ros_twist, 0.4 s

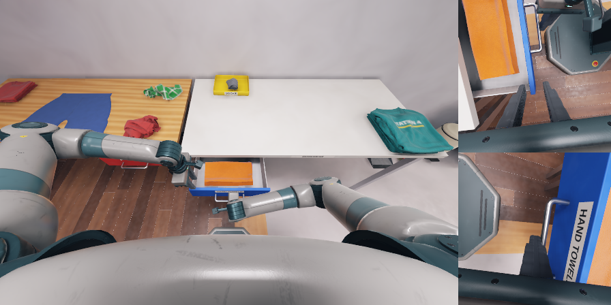R 340 -7 694, 32 8 -94, 95 -1 32, 0. L 389 169 894, 1 -10 -99, -100 -1 0, 36. Base. Head 0 57. Camera 121 1 1572, 54 0 -84, 0 -100 0

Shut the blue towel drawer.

right_twist: {linear: {x: 0.101, y: 0.000, z: 0.000}, angular: {x: 0.00, y: 0.00, z: 0.00}}
right_gripper: {position: 0.000}
left_twist: {linear: {x: 0.000, y: 0.000, z: 0.000}, angular: {x: 0.00, y: 0.00, z: 0.00}}
left_gripper: {position: 0.036}
cmd_vel: {linear: {x: 0.000, y: 0.000}, angular: {z: 0.000}}
head: {pan: 0.00, tilt: 0.00}
